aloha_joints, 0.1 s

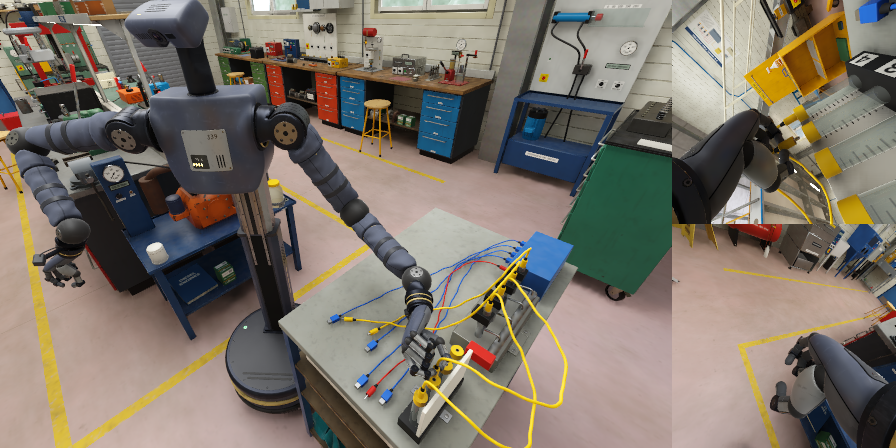R joints -10 88 -38 126 29 -81 152, 291 -481 121, 11 3 -99, -4 -100 -4, 17, tips 17 25 106, 17 69 108, 6 43 74, -10 40 66, -21 40 59. L joints -1 31 25 75 110 -31 -168, 568 581 191, 82 56 -13, -57 82 -1, 0, tips 18 -38 105, 19 -59 105, 6 -46 62, -10 -43 56, -22 -42 51. Torso joints 894. Base. Camera 901 412 807, -81 -7 -59, -6 100 -4
[-0.015, 0.542, 0.431, 1.310, 1.921, -0.549, -2.940, 0.00, 0.018, -0.038, 0.105, 0.019, -0.059, 0.105, 0.006, -0.046, 0.062, -0.010, -0.043, 0.056, -0.022, -0.042, 0.051, -0.166, 1.529, -0.669, 2.194, 0.510, -1.411, 2.662, 0.17, 0.017, 0.025, 0.106, 0.017, 0.069, 0.108, 0.006, 0.043, 0.074, -0.010, 0.040, 0.066, -0.021, 0.040, 0.059, 0.894, 0.000, 0.000, 0.000]

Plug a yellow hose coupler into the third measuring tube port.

[-0.007, 0.544, 0.430, 1.284, 1.926, -0.569, -2.943, 0.00, 0.023, -0.065, 0.086, 0.026, -0.030, 0.081, 0.006, -0.045, 0.063, -0.010, -0.042, 0.056, -0.021, -0.041, 0.051, -0.166, 1.529, -0.668, 2.193, 0.511, -1.410, 2.661, 0.17, 0.017, 0.025, 0.106, 0.017, 0.070, 0.108, 0.006, 0.044, 0.074, -0.010, 0.040, 0.066, -0.021, 0.039, 0.059, 0.894, 0.000, 0.000, 0.000]
